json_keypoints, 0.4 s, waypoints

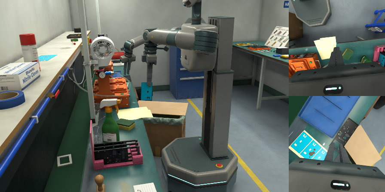R 499 -507 70, 12 -26 -96, -91 -42 0, 20. L 431 343 220, 7 -3 -100, -1 100 -3, 0. Base. Camera 640 1709 632, -12 -94 -33, -99 14 -3
{"right": {"points": [484.5, -476.0, 185.3, 517.1, -498.6, 70.3, 480.7, -515.7, 70.4]}, "left": {"points": [423.3, 346.2, 339.8, 431.0, 353.3, 219.9, 431.1, 333.0, 220.4]}, "base": [0.0, 0.0, 0.000]}

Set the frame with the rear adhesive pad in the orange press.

{"right": {"points": [495.7, -464.4, 182.6, 515.8, -501.8, 68.6, 475.7, -501.2, 68.3]}, "left": {"points": [423.2, 345.9, 340.0, 430.9, 352.9, 220.0, 431.1, 332.9, 220.5]}, "base": [0.0, 0.2, 0.000]}
